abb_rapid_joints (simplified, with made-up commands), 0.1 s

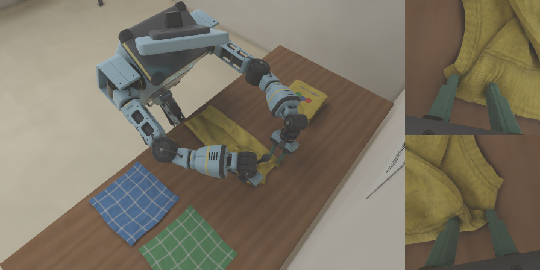R joints 104 12 -55 53 71 -90 -53, 675 -94 805, 3 31 -95, 100 -7 1, 36. L joints 116 7 -83 35 -82 81 -67, 689 75 800, -3 -32 -95, -100 7 1, 36. Torso joints 318. Base. Camera 905 -710 1903, -39 47 -79, 74 67 4
T_ROB_R: MoveAbsJ [103.9,12.3,-55.3,53.2,70.9,-89.7,-52.7], v10, fine, tool0;
T_ROB_R: g_MoveTo 35.9;
T_ROB_L: MoveAbsJ [115.7,6.6,-82.6,35.3,-82.2,80.8,-67.4], v10, fine, tool0;
T_ROB_L: g_MoveTo 36.2;
Set_torso [318.1];
Set_base [0.0,0.0,0.0];

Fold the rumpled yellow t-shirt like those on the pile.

T_ROB_R: MoveAbsJ [103.8,12.0,-55.4,52.8,70.8,-89.4,-52.9], v20, fine, tool0;
T_ROB_L: MoveAbsJ [115.5,6.6,-82.7,35.4,-82.3,80.6,-67.3], v20, fine, tool0;
T_ROB_L: g_MoveTo 36.3;
Set_base [-0.1,0.0,0.0];
